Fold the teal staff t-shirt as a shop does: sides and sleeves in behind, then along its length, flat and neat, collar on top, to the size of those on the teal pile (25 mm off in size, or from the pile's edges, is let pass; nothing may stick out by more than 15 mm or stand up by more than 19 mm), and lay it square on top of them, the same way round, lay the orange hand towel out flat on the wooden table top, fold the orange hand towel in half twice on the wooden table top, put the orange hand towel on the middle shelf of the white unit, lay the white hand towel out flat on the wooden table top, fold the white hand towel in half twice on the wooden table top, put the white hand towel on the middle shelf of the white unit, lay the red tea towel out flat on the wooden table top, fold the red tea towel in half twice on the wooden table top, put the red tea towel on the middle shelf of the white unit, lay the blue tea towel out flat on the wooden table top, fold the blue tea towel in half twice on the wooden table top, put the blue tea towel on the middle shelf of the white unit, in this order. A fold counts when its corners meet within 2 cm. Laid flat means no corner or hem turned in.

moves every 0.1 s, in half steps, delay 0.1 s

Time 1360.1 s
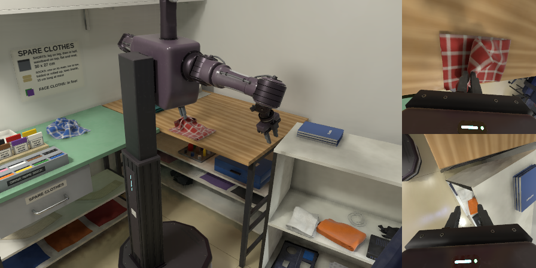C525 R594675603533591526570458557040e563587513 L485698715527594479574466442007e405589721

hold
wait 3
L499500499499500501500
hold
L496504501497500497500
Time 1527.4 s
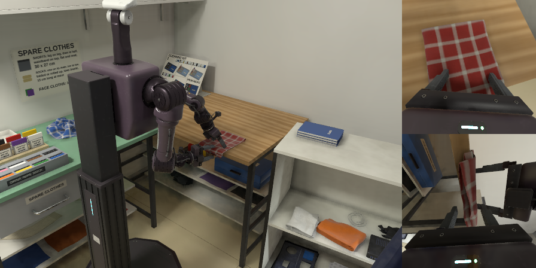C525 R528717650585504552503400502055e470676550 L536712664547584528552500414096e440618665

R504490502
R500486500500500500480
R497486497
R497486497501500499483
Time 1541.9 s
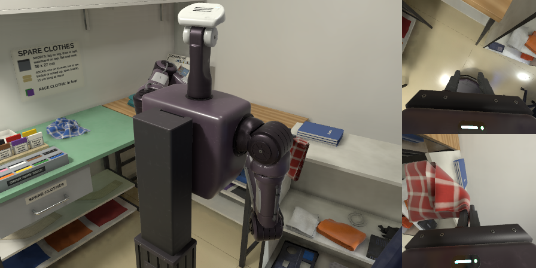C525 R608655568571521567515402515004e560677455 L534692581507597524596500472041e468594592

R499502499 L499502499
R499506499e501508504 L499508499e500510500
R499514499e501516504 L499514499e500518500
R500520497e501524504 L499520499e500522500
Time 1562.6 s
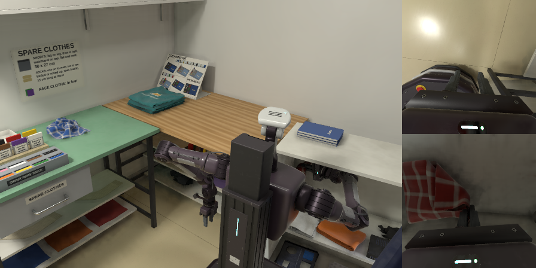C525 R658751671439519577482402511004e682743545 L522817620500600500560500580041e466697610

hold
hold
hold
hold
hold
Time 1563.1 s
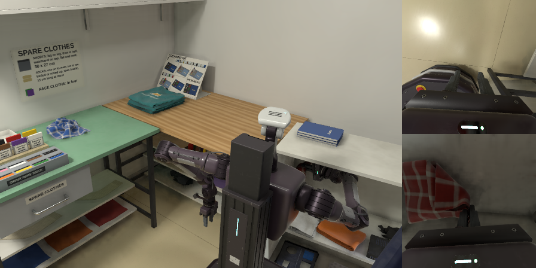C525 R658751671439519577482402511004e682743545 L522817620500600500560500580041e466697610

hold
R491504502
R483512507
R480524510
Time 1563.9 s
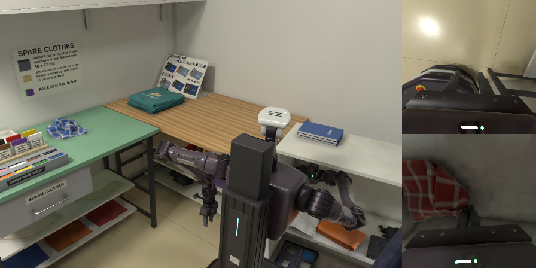C525 R654762674439524576478403513004e680745547 L522817620500600500560500580041e466697610

R518532487494500490500
R531528481492500488500
R538524477492500488500
R535516477495500491500
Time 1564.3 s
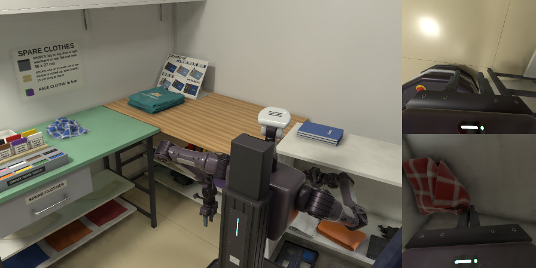C525 R661768670442533574470406518004e682743545 L522817620500600500560500580041e466697610

R530508479498500494500
R516502488499500496500
hold
hold
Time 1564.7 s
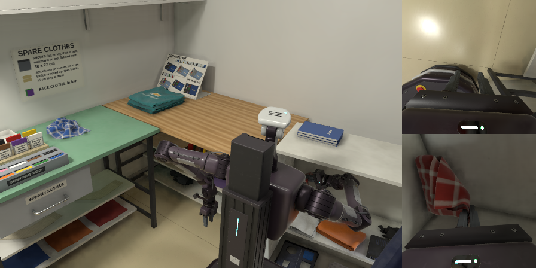C525 R664769668443535574468407519004e684741544 L522817620500600500560500580041e466697610

hold
hold
hold
hold
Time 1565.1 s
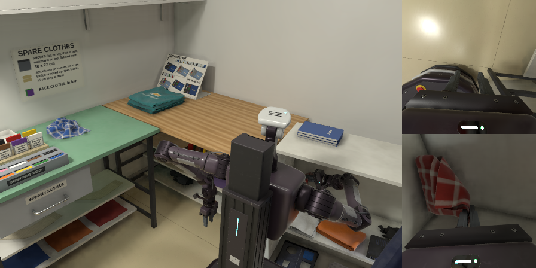C525 R664769668443535574468407519004e684741544 L522817620500600500560500580041e466697610

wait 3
R505502490497502503500
R511506482491504505500
R516510473487506506500
R517514468484510509500
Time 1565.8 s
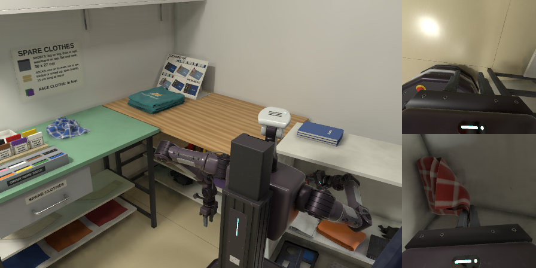C525 R666770665444538574471408526004e685742541 L522817620500600500560500580041e466697610

R522516467481510509500
R520518466481510509500
R520518466481510509500
R519520467482510510500
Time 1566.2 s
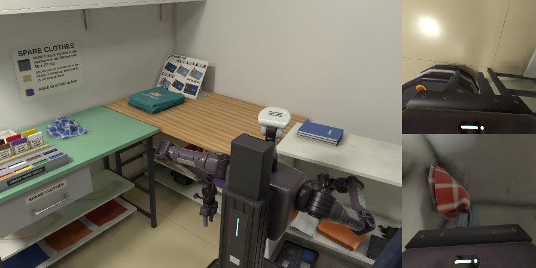C525 R670774658447544572479410539004e686743536 L522817620500600500560500580041e466697610

R517522468485508508500
R516522470486508505500
R517524468487508503500
R517526468489506502500e498510483
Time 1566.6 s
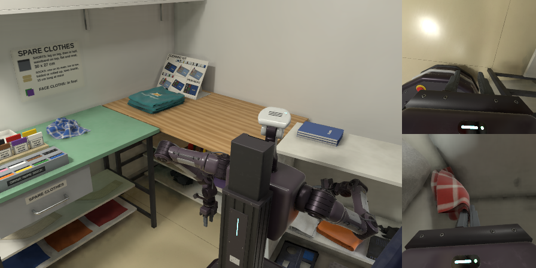C525 R674779652449549571487415550004e687744531 L522817620500600500560500580041e466697610

R516526470489506502500e497510484
R514526471489506502500e500504484
R513520478491506502500e501500486
R507516483494504502500
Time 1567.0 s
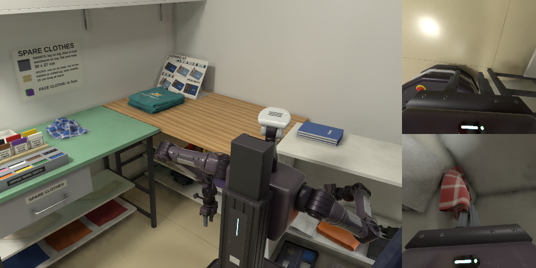C525 R678785645452555569492419558004e687745527 L522817620500600500560500580041e466697610

R503508492
R502500496
hold
hold
hold
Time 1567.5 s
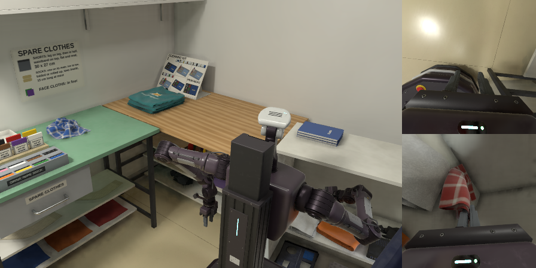C525 R678787644452555568492420559004e687745526 L522817620500600500560500580041e466697610

R504502496502498496500
R510506494503494489500
R516510491507490483500
R516514491508486479500
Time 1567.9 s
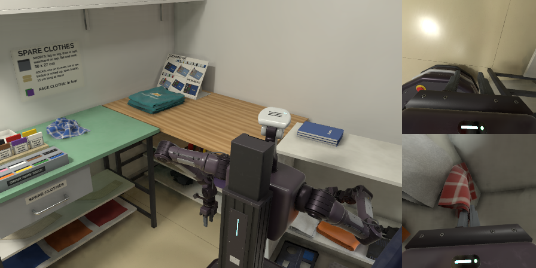C525 R681789643453557568481419555004e688744526 L522817620500600500560500580041e466697610

R516516494507486478500
R517516498505488479500
R517516504505488482500
R516516509505488485500
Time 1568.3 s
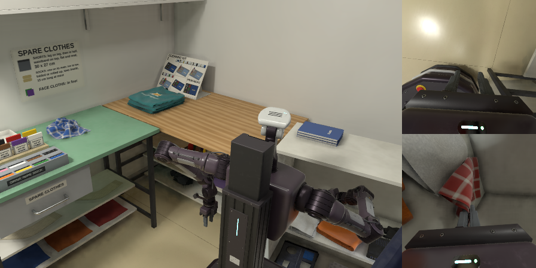C525 R684792643455560566466420550004e689742528 L522817620500600500560500580041e466697610

R518514514505490485500
R519514515507490483500
R519514515507490483500
R518514514505490485500
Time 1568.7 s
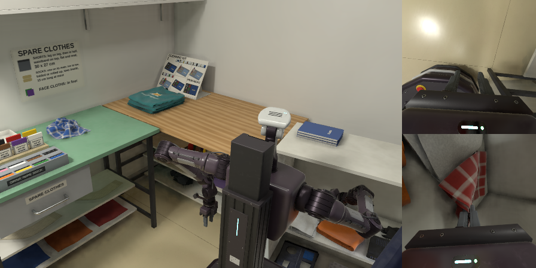C525 R688796646457562565453423543004e689740533 L522817620500600500560500580041e466697610

R518514514504490483500
R518512514504490486500
R513508512503492489500
R509506508503496492500
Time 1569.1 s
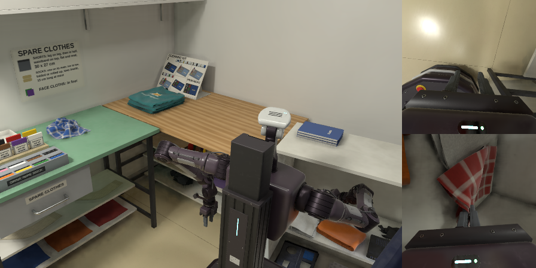C525 R692799650459565564442427536004e689737539 L522817620500600500560500580041e466697610

R505502503503498495500
hold
hold
hold
hold
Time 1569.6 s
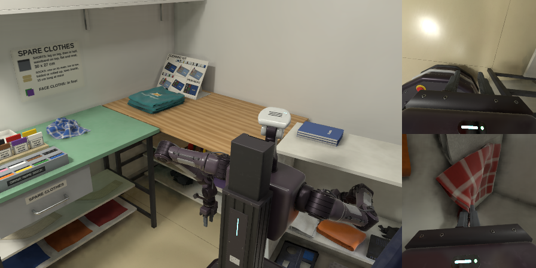C525 R692799650460565565440428536004e689737540 L522817620500600500560500580041e466697610

R500502500
R504508502499500499500
R505512503
R507514505499498499500
R504514504
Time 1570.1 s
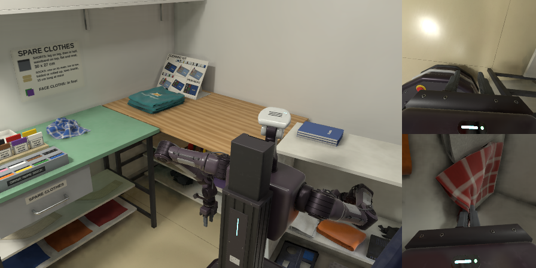C525 R693801651460566564440429536004e688736543 L522817620500600500560500580041e466697610

R504508504500500497500
R503504500
hold
R500500497
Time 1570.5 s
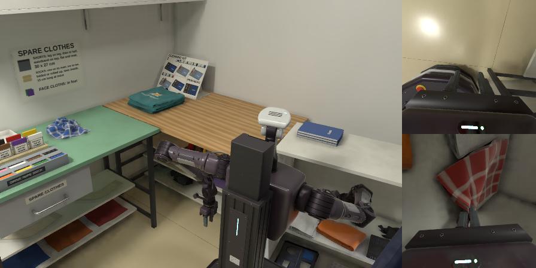C525 R694803652461566564439429536004e687736544 L522817620500600500560500580041e466697610

hold
hold
hold
R499498499500500500516
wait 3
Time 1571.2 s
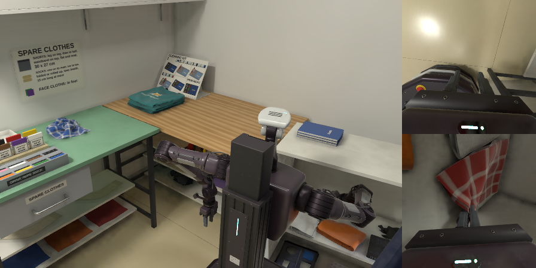C525 R694803652461566564439429536016e687736544 L522817620500600500560500580041e466697610

hold
hold
hold
hold
R504500496
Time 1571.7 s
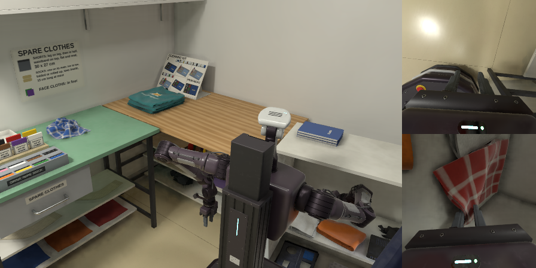C525 R694803652461566564439429536020e687736544 L522817620500600500560500580041e466697610

R507500493
R512500489
R518500484
R521500481
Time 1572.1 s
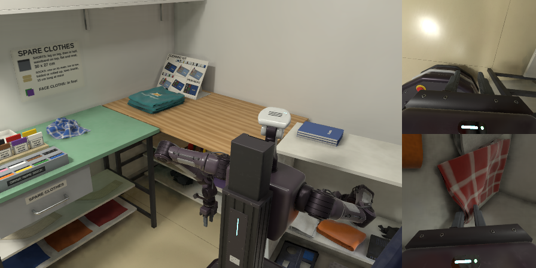C525 R697804649461566563439429536020e688736544 L522817620500600500560500580041e466697610

R522498480
R524494479
R524492476
R521490479
